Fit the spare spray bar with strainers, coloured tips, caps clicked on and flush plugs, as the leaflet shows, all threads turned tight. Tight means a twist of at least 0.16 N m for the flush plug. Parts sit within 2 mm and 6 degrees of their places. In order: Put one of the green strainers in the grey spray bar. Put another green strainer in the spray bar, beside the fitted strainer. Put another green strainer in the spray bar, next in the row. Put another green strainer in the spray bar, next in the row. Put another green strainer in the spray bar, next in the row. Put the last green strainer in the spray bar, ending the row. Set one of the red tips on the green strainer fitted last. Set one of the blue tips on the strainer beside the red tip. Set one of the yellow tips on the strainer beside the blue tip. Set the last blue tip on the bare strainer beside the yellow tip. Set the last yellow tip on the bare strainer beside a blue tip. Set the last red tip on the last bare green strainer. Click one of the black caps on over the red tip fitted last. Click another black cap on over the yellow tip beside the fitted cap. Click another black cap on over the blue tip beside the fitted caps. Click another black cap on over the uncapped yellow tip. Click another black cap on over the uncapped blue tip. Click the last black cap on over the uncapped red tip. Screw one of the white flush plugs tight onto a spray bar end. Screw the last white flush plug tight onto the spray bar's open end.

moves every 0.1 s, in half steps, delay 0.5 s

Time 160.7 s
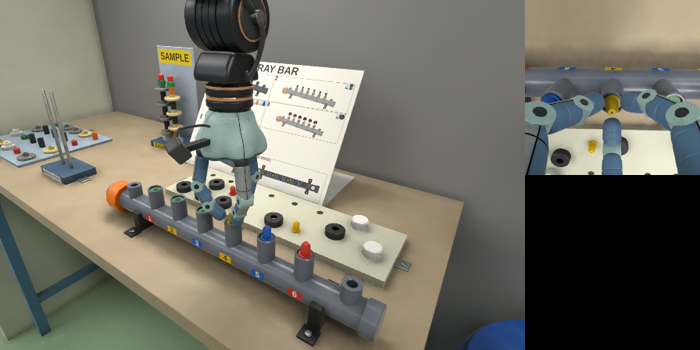C526 R491560348500600495459505591019t500483646i515509646m484509647e452436304

R466518591
R466526589502500500500
R466530591504500500500
R466530589t500499500m499500500
R466532591
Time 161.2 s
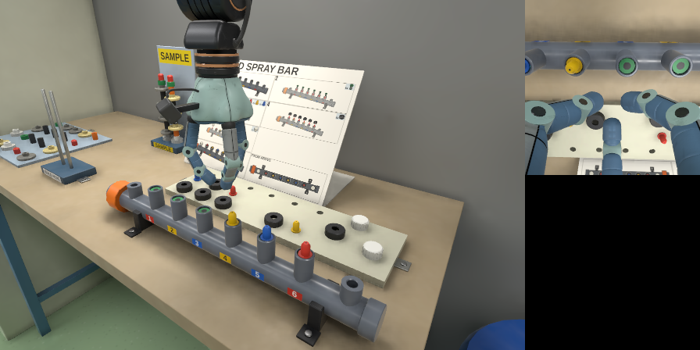C526 R484555365500600496459504591020t500482646i515509646m484509647e449438309

R468532589504500500500
R468530589
R466530591504500502500
R466530587
R469528579504500500500
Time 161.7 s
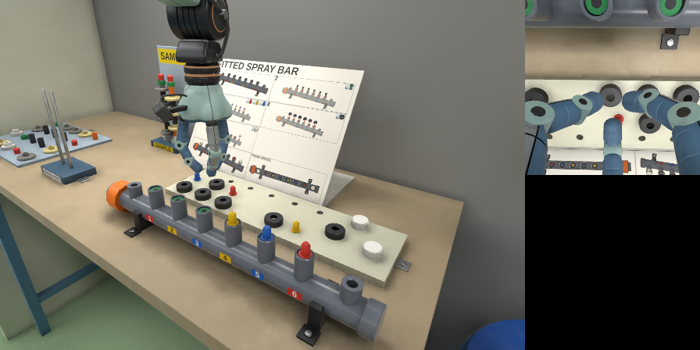C526 R475562390500600496459503591022t500481646i516509647m484509647e449451326

R477522560
R486514541504500500500
R494508521
hold
hold
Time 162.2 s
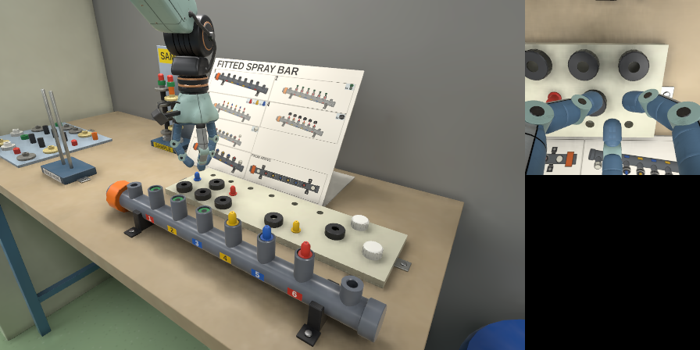C526 R466570414500600498459502591022t500481646i516509647m484509647e446467341

hold
hold
R500516502
R500532502
R500536500
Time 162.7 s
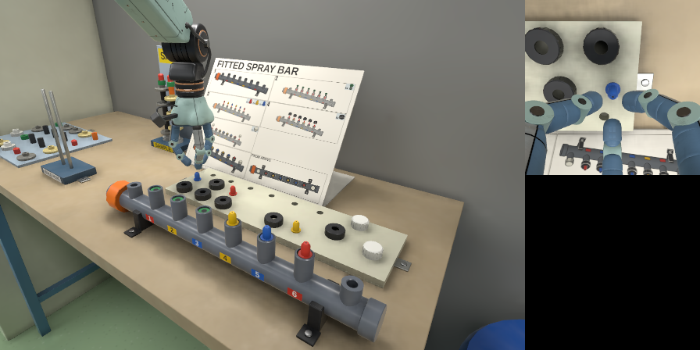C526 R464572419500600500459500591022t500481646i516509647m484509647e445472344

R500528498
R500516500
hold
R500500500
Rt500504500i496498500m505497500
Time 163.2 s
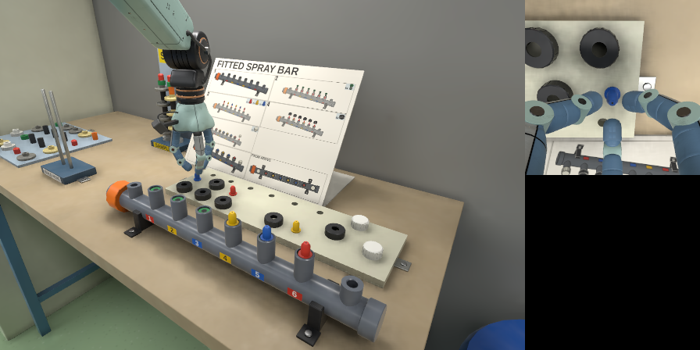C526 R464577420500600500459500591022t500481646i516509647m484509647e445475345

hold
Rt500504500i496497500m505497500
Rt500504500i496497500m505497500
Rt500504500i496497500m505497500
Rt500504500i495498500m505497500
Rt500502499i497498498m504498498
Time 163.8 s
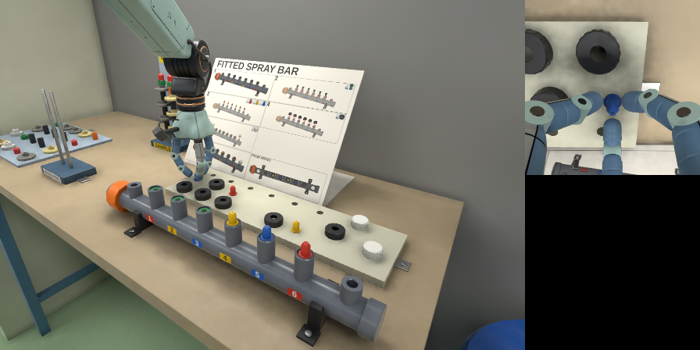C526 R464579420500600500459500591018t500483646i515509647m485508647e445476345

Rt500504498i494497496m507496496
Rm506496495
Rt500504498m506497496
hold
hold
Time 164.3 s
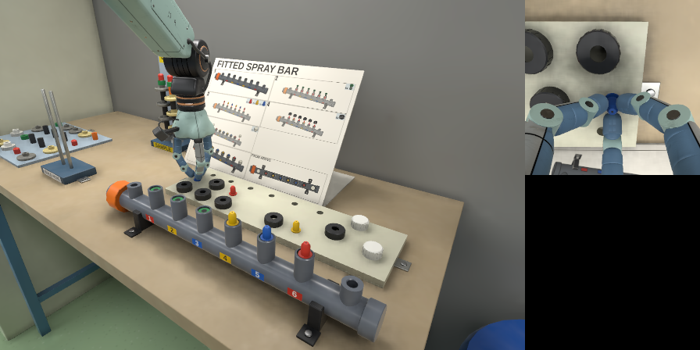C526 R464579420500600500459500591009t500487647i511506648m490506648e445476345

R500484500
R501466494
R507456467
R514456438
R521460420
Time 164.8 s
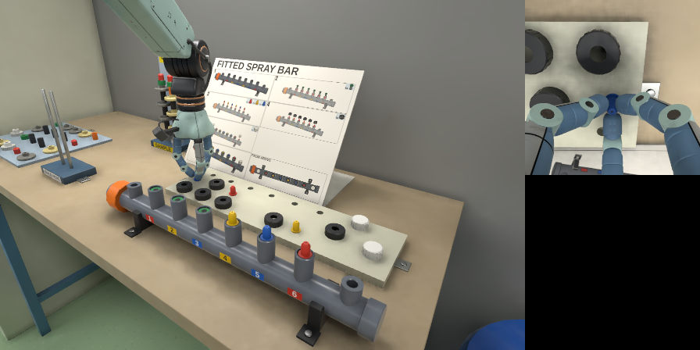C526 R464579420500600500459500591008t500487647i511506647m491505647e445476345

R524462409
R522466408
R522466408
R522468408
R521468406m505496497
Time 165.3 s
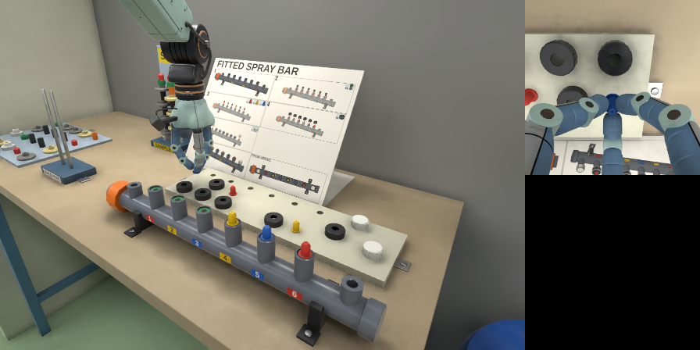C526 R466570410500600500459500591008t500487646i511506647m491505647e446461336

R523468405
R523468405
R522474408
R521482418
R516490434
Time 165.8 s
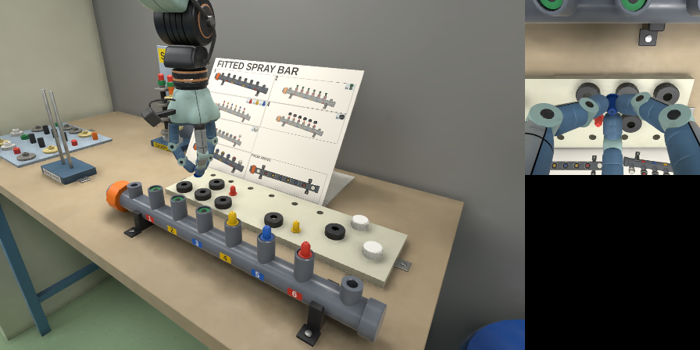C526 R472561385500600501459499591008t500487646i511506646m491505647e447444319

R512498453
R506502475
R501500494
hold
hold
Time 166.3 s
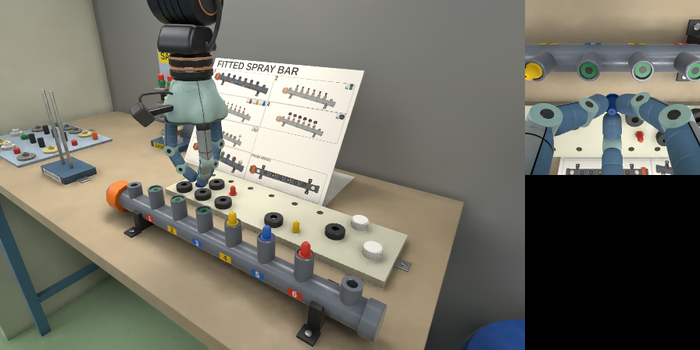C526 R478554361500600501459499591008t500487647i511506646m491505647e446434303

R500512502494500499500
R500524504488500497500
R501526506
R500522504
R500518498
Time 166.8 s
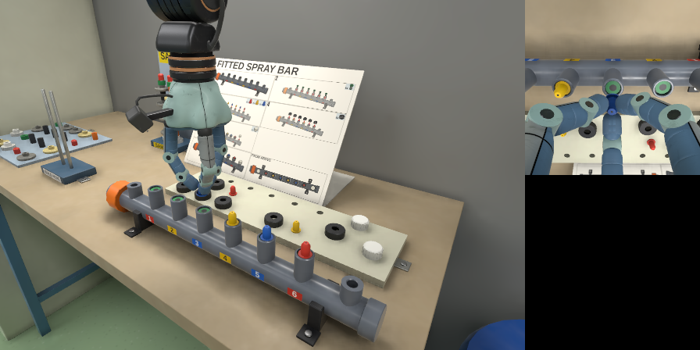C526 R479554356500600500459500591008t500487647i511506646m491505647e446433302

R500514498
R500510500
R500508500t500503498i496498498m503498498
Rt500501499i499499499m501499499
Rt500499500i501501500m499500500
